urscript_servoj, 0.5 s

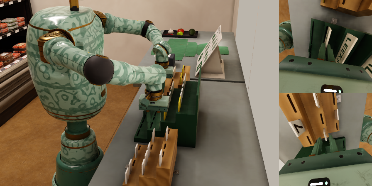R joints 95 44 -111 111 -121 84 -47, 418 -202 136, 0 0 -100, -100 0 0, 24. L joints 77 46 -91 115 -137 100 -51, 393 188 125, 0 0 -100, 100 0 0, 4. Torso joints 415. Base. Camera 610 -1361 778, -19 90 -39, 98 20 -1
servoj([1.6660, 0.7724, -1.9406, 1.9328, -2.1050, 1.4721, -0.8228]) # right
rq_move(200) # right
servoj([1.3430, 0.8043, -1.5899, 2.0124, -2.3950, 1.7511, -0.8872]) # left
rq_move(246) # left
set_torso([0.415])
set_base([0.000, 0.000, 0.0000])

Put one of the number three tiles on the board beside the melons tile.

servoj([1.6327, 0.7642, -1.9478, 1.9111, -2.1220, 1.4440, -0.8150]) # right
servoj([1.3339, 0.8097, -1.5941, 2.0274, -2.4046, 1.7461, -0.8737]) # left
rq_move(255) # left
